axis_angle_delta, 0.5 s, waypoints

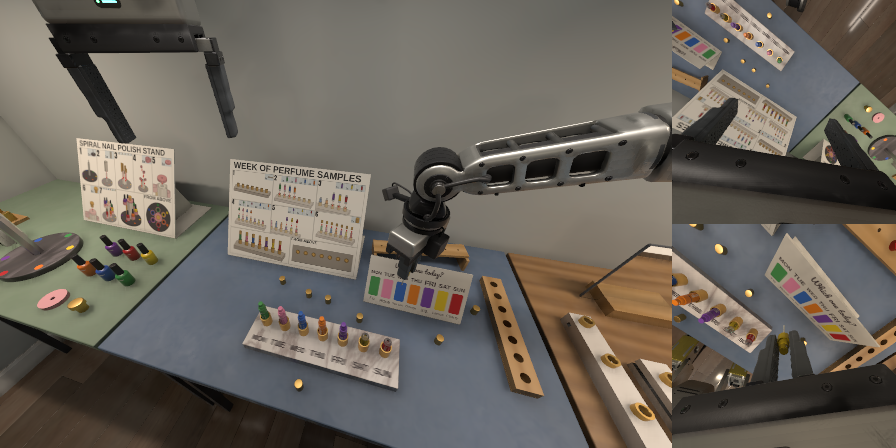R 382 -199 190, 0 0 -100, 53 -85 1, 15. L 431 130 462, 0 0 -100, 0 100 0, 110. Base. Camera 124 -14 548, 76 -12 -64, -16 -99 0

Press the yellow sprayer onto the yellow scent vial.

right position: -6.1 8.2 -2.4; rotation: 0.83 0.54 -0.12 0.2; gripper: 0.0
left position: 0.0 0.0 0.0
base: 0.0 0.0 0.0
